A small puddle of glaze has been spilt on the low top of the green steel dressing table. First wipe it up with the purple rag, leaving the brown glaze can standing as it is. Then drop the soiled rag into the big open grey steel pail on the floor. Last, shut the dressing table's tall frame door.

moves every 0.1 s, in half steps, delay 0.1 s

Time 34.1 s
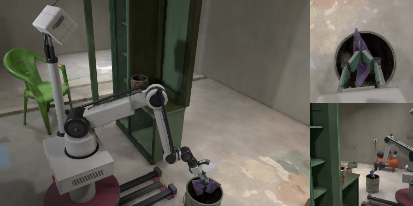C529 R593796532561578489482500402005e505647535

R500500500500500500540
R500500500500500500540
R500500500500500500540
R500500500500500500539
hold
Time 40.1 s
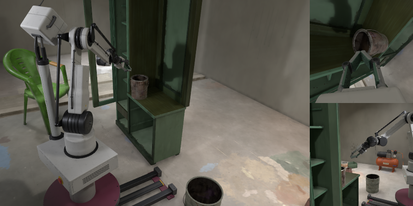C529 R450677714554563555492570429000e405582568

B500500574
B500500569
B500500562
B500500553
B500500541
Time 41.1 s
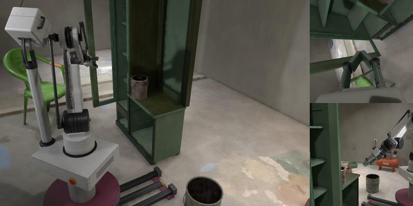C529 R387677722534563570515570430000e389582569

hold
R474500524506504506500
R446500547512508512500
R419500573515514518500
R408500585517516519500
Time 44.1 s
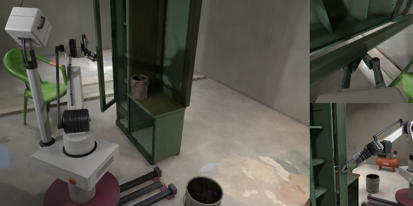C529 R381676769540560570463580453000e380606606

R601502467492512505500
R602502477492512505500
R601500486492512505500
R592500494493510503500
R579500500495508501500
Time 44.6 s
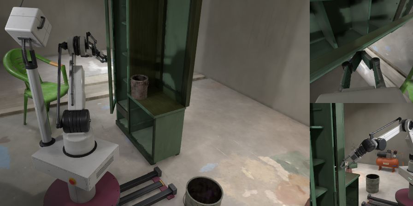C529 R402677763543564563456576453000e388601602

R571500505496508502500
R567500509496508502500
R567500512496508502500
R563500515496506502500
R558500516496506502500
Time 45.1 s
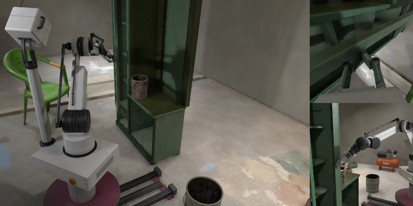C529 R419677765546567558451574453000e395603605

R551500516
R542500516499504502500
R536500514499504502500
R530502513499504502500
R528502512497504501500
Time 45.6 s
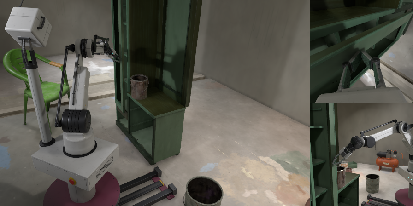C529 R428677768546569555449572453000e398607609

R521500508
hold
hold
R483500490500500500510
R462498475501500498529
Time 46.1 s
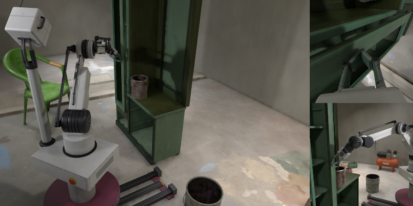C529 R430677769547570554448571453000e399608610

R438496456
R429492444500500500540
R426488433500500500540
R426484425500500500540
R428480422500500500540
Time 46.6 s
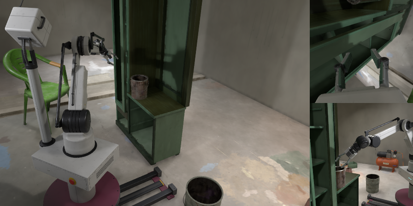C529 R415675757547569555449572454067e393599600

R435482426499500502540
R450484440499500502540
R465490458499500502530
R479494476
hold
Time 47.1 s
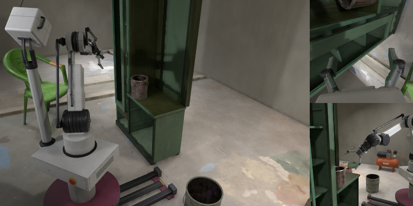C529 R405672745547569555448572453126e390592591

hold
hold
hold
hold
hold
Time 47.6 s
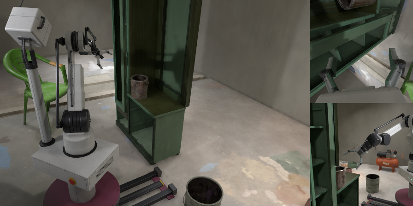C529 R404672744547570555448571453126e390592590

hold
hold
hold
hold
hold
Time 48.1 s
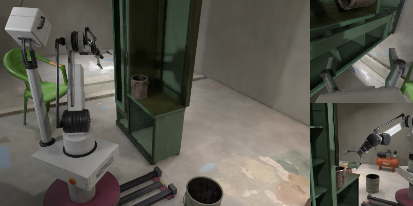C529 R404672744547570555448571453126e390592590

hold
hold
hold
hold
hold
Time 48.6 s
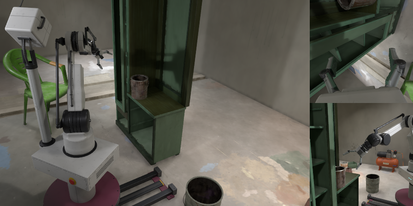C529 R404672744547570555448571453126e390592590

done
